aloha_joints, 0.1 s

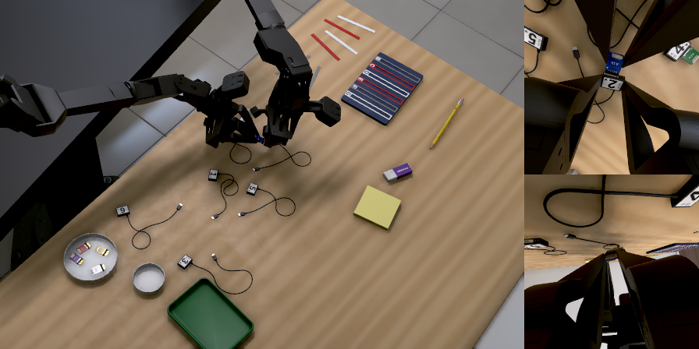R joints 62 60 48 -57 40 70, 487 96 46, 77 29 -57, -41 91 -9, 14. L joints 35 57 40 10 85 58, 517 113 39, -11 -13 -99, -42 91 -7, 24. Camera 875 -709 1279, -22 50 -84, 86 51 7
[0.605, 0.993, 0.691, 0.167, 1.476, 1.014, 0.37, 1.081, 1.052, 0.838, -0.994, 0.702, 1.224, 0.21]

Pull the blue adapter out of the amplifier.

[0.558, 0.994, 0.691, 0.154, 1.465, 1.012, 0.22, 1.112, 1.039, 0.857, -1.006, 0.696, 1.244, 0.06]
